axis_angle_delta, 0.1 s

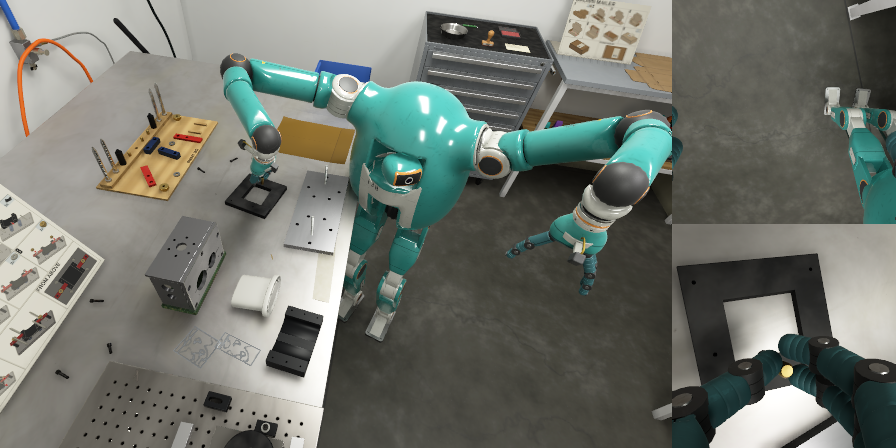R 316 -351 1014, -26 -37 -89, -96 0 28, 0, tips 0 -10 146, 12 5 146, -12 10 148. L 352 435 1193, 0 1 -100, 0 -100 -1, 126, tips 0 75 145, 12 -74 147, -12 -74 147. Base. Camera 984 243 1804, -60 -29 -75, -51 86 8

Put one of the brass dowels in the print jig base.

right position: -0.6 5.2 -0.9; rotation: 0.04 0.03 -1.00 7.0; gripper: 0.0; thumb: 0.0 0.3 -0.2; index: 0.0 0.0 0.0; middle: 0.0 -0.6 -0.2
left position: 0.0 0.0 0.0; rotation: -0.91 -0.34 0.23 0.1
base: 0.0 0.0 0.0
